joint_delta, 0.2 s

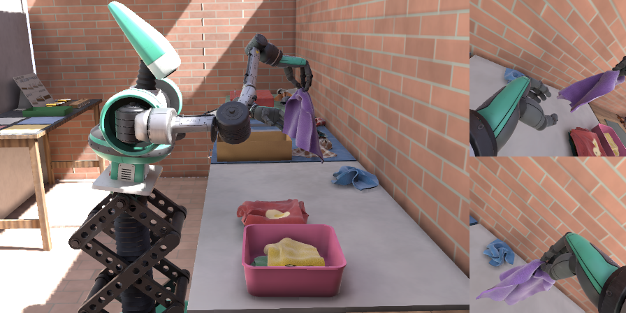R joints 96 11 -52 92 35 -93 47, 585 46 403, 37 8 -93, 91 19 38, 0, tips 15 36 124, 22 49 125, 2 49 126, -13 47 121, -27 48 109. L joints 7 56 9 121 90 -41 54, 513 209 247, 19 -94 -30, -98 -20 2, 40, tips 15 -19 124, 21 -75 125, 4 -74 125, -13 -74 122, -28 -77 109. Torso joints 224. Base. Camera 348 -1543 600, 0 96 -27, 100 0 -2

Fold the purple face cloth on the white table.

Rt505538480i496478489m504488493r500501500l500501500 L468493496564380552653500t500500500m500500500l500500500 B500500500
